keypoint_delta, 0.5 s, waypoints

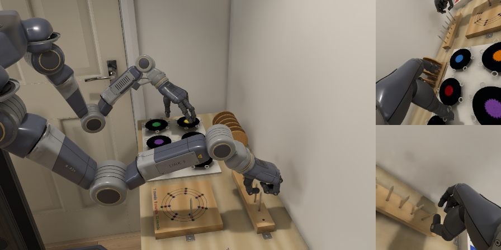R 195 606 651, 9 100 1, 98 -9 15, 9, tips 17 30 107, 18 64 108, 6 43 74, -10 40 66, -21 39 60. L -47 574 1044, 19 98 2, -79 14 59, 96, tips 15 12 123, 23 -106 124, 6 -106 125, -10 -40 66, -21 -39 60. Base. Camera 704, -1 50 86, 100 3 0

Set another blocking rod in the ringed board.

R499526500506499503492500501t500505500i500494500m500500500r500500500l500500500 L500500500t500500500i500500500r500500500l500500500 B500500500
